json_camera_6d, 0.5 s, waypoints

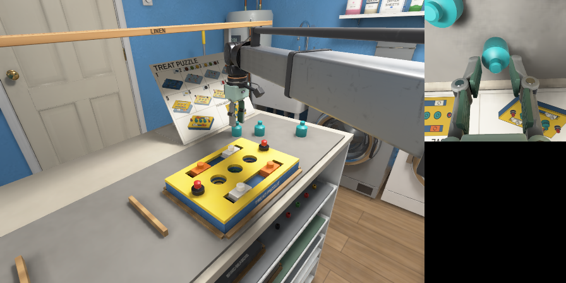R 89 -75 831, 4 89 46, -71 35 -61, 34. Camera 387, -4 -89 -46
{"arm": {"position": [0.089, -0.075, 0.831], "rotation": [0.703, 0.300, -0.644, -0.710, 0.352, -0.611], "gripper": 0.034}}

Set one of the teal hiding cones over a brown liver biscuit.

{"arm": {"position": [0.089, -0.075, 0.831], "rotation": [0.703, 0.300, -0.644, -0.710, 0.352, -0.611], "gripper": 0.000}}
